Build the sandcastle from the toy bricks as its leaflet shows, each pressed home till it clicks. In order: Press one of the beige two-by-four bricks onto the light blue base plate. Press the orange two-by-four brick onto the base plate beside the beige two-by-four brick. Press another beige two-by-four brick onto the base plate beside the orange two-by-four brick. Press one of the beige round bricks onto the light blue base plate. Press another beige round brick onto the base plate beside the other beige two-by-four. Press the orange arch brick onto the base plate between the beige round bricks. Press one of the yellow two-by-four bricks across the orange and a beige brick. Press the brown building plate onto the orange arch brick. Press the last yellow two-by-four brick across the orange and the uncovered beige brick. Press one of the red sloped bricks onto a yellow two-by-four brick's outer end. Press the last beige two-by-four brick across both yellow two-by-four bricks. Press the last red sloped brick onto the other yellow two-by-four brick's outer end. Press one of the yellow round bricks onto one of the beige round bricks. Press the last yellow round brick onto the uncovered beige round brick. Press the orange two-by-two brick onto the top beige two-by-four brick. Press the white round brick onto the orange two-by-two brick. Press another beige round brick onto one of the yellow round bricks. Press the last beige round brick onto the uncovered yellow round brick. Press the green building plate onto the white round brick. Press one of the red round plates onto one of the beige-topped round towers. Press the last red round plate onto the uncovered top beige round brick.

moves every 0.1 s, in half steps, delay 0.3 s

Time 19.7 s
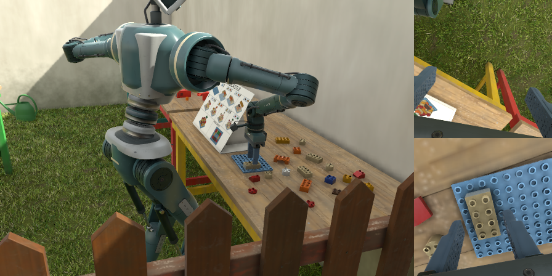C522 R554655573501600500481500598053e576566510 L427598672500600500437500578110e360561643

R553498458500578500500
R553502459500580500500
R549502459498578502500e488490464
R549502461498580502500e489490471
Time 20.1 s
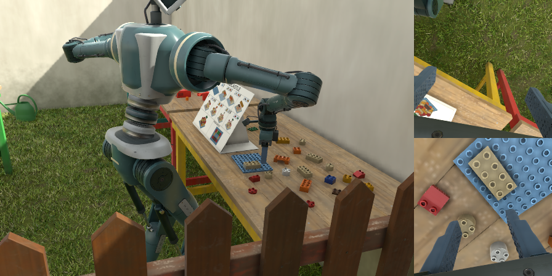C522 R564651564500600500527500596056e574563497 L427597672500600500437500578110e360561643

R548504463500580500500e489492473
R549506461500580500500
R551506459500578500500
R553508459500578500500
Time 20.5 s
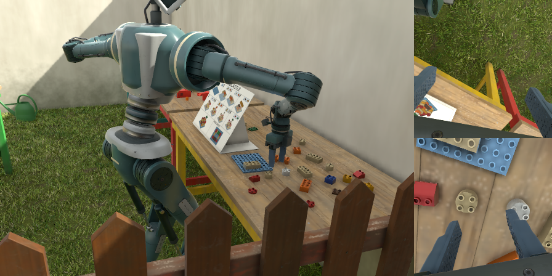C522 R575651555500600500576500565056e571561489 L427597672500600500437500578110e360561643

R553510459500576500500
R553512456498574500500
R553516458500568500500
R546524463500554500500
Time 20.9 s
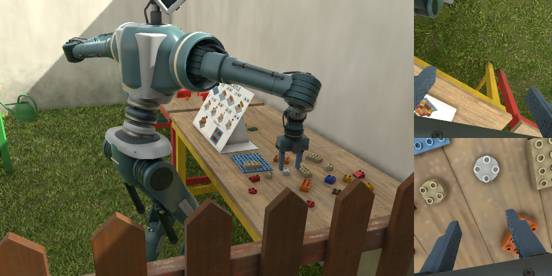C522 R584652548500600500598500520056e568561484 L427598672500600500437500578110e360561643

R535532472500538500500
R520538486500522500500
R507540495
R500526500
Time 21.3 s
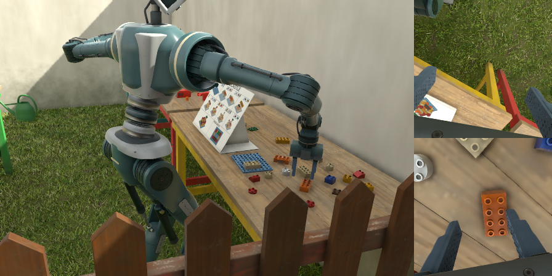C522 R596656538500600500594500465056e567561481 L427597672500600500437500578110e360561643

hold
hold
hold
hold
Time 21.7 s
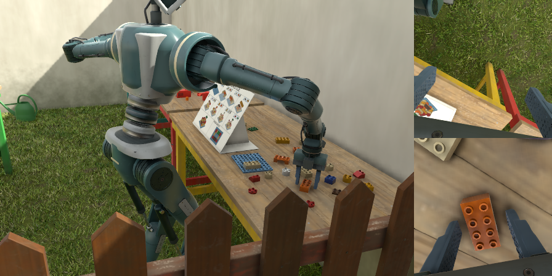C522 R599663536500600500590500456056e567564484 L427597672500600500437500578110e360561643

R500500500500500500460
R500500500500500500460
R500500500500500500460
R500500500500500500460
R500500500500500500465
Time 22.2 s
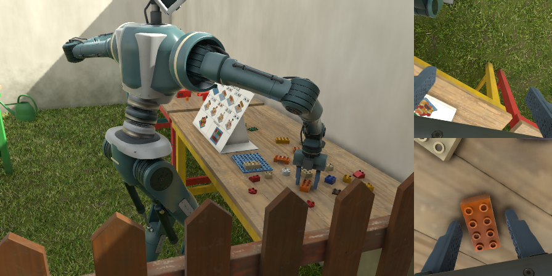C522 R598663536500600500590500456049e567564484 L427598672500600500437500578110e360561643

hold
R498498502
R489480511500496500500
R475460523500490500500
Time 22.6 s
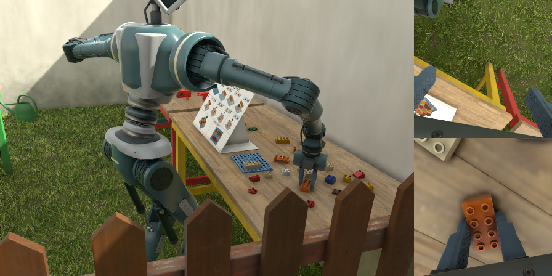C522 R599663536500600500590500456031e567564484 L427598672500600500437500578110e360561643

R449456547500482500500e506484505
R424462568500474500500
R411474581500466500500
R406482584500462502500
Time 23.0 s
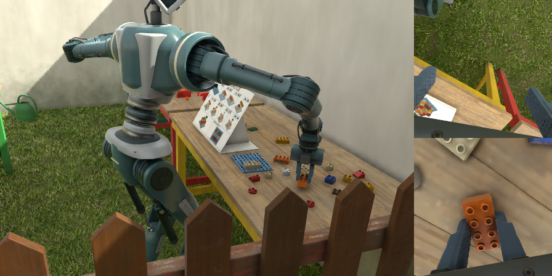C522 R595658539500600500592500460031e567563483 L427597672500600500437500578110e360561643

R404486584500460502500
R404490584500458500500e524514571
R404494584500460500500
R406496584500462500500
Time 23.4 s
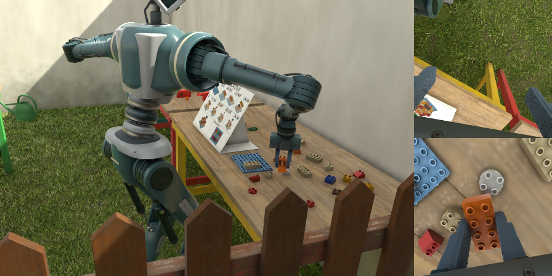C522 R577652557500600500599500484031e570563489 L427597672500600500437500578110e360561643

R413502577500468502500
R424506566500474502500
R444514550502482500500
R464520532502490500500
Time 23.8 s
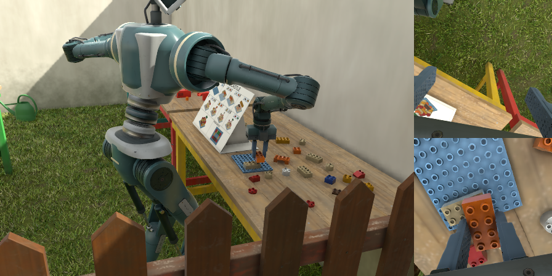C522 R557651575500600499599500513031e575567505 L427598672500600500437500578110e360561643

R482516516
hold
R500500500500500500500
hold
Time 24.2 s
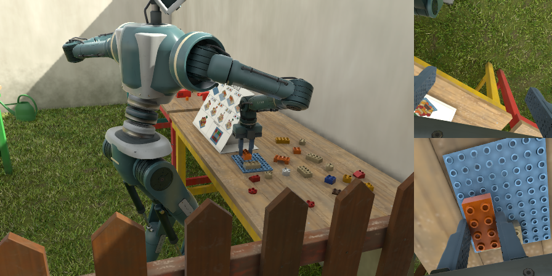C522 R546655584500600500597500524031e575572519 L427598672500600500437500578110e360561643

hold
R502504502
R502508504
R500512504e501498510
R500516502e499502508
R500516500
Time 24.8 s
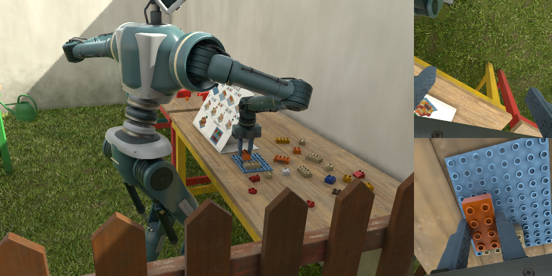C522 R546655585500600500597500524031e575573520 L427598672500600500437500578110e360561643

R500514496
R500512496
R500512498
R500510500
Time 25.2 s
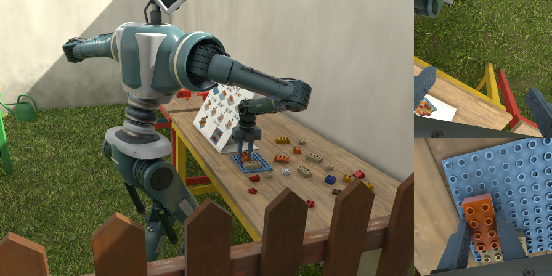C522 R546658585500600500597500524031e574574522 L427597672500600500437500578110e360561643

R500508502
R500510502
R500514500
R498520498
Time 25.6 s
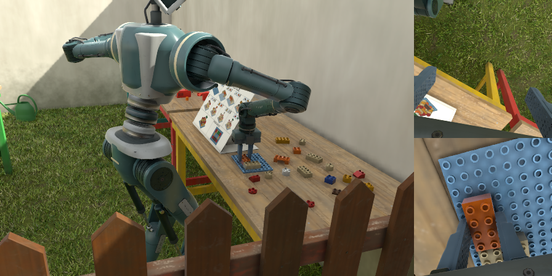C522 R546661585500600500597500524031e574575522 L427598672500600500437500578110e360561643

R498526498
hold
hold
R498508498
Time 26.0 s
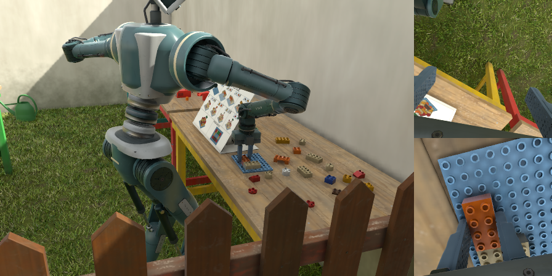C522 R546662585500600500597500524031e574576522 L426598672500600500437500578110e360561643

R500500500
R500498500
hold
hold
R500498500500500500512
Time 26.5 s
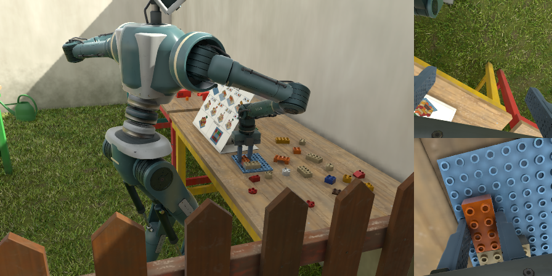C522 R546662585500600500597500524031e574576522 L427598672500600500437500578110e360561643

hold
hold
hold
R500496500
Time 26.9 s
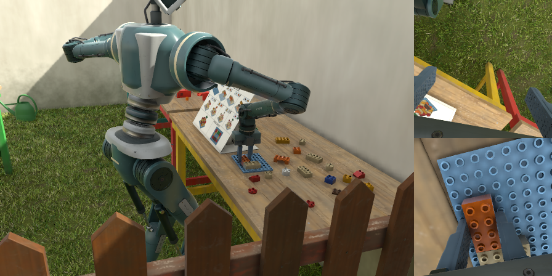C522 R546662585500600500597500524031e574576522 L427597672500600500437500578110e360561643

R502474500
R508450501500504498540
R534442506502514496540
R563454511505524494540
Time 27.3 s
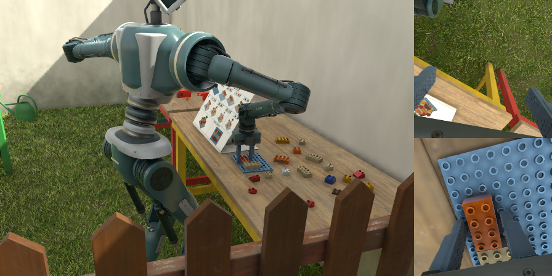C522 R546661585500600500597500524042e574576522 L427597672500600500437500578110e360561643

R597474517509536491532
R613494518511546491500e502488480
R619502519513552489500e502492486
R618504521517554490500e501496492
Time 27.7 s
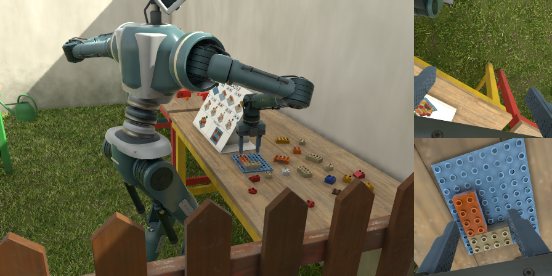C522 R553651586503600502599497515064e575570518 L427598672500600500437500578110e360561643

R614506521519554490500e499504494
R616506521519554492500
R616504521521554494500
R614504521523552494500
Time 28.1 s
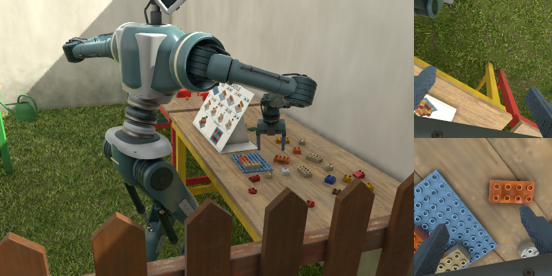C522 R577650590512599509597491479087e576569515 L427598672500600500437500578110e360561643

R615506519521548494500
R615510519521544496500
R597522519517534496500
R573536514512524497500
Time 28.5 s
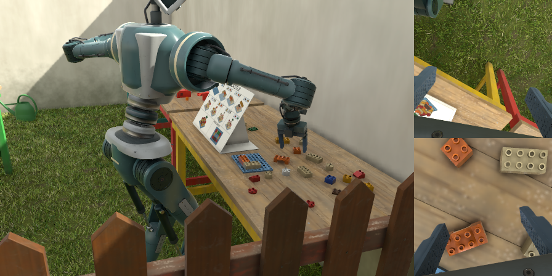C522 R598651593520597516584492446087e575571516 L427597672500600500437500578110e360561643

R539544508506512499500
R514546504504504498500
R500530502
hold
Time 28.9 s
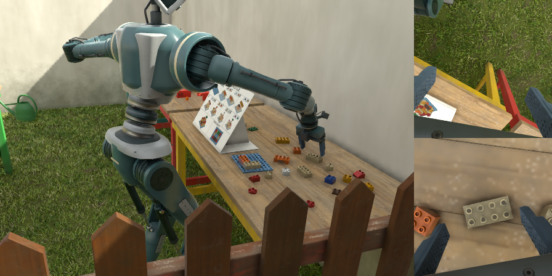C522 R622656596528593522563499422087e574576523 L427597672500600500437500578110e360561643

hold
hold
hold
R498502498498496500500
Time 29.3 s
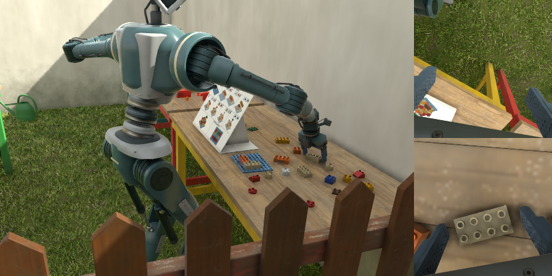C522 R624662597529593523562500421087e572579526 L427597672500600500437500578110e360561643

R496504498496492498460
R496504498496492498460
R498502498500496500460
R500500498500500500460
R500500500500500500460
